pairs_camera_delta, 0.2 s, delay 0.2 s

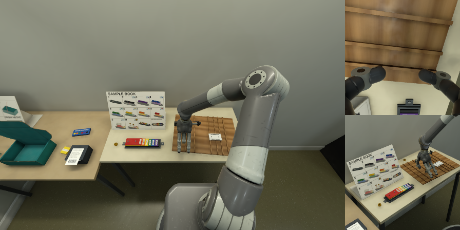R 75 146 964, 0 66 75, -2 75 -66, 53, tips 0 -40 162, 30 124 157, 0 37 164, -30 125 157. Base. Camera 901, 0 -65 -76

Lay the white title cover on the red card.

position x=+101 y=-6 z=+5 rotation rx=+0.6 ry=+0.7 rz=+0.2 grip=+1 thumb thumb_x=+0 thumb_y=+0 thumb_z=+0 index index_x=+0 index_y=-1 index_z=+1 middle middle_x=+0 middle_y=+0 middle_z=+0 ring ring_x=+0 ring_y=+0 ring_z=+0 | base forward=+0 left=+0 turn_left=+0.0
